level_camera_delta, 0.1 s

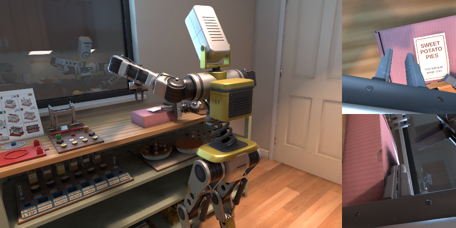R -67 359 1434, -100 3 9, -3 -100 0, 0. L -215 298 1443, -6 95 30, 98 0 20, 24. Base. Camera 453, -1 27 96, 100 4 0

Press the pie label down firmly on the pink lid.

R500500500 L510506511502497500488 B500500500
